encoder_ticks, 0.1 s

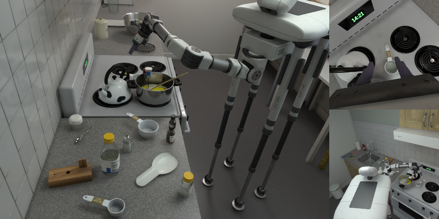R joints 15 105 82 81 95 79 -42, 611 -566 1135, 27 -40 -88, -83 -55 0, 58. Torso joints 678. Base. Camera 1402 691 1781, -53 -62 -58, -79 61 7
2215,3244,2977,2968,3134,2943,1573,58,678,0,0,2048

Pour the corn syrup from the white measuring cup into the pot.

2215,3244,2977,2969,3134,2943,1573,58,678,-8,-14,2059
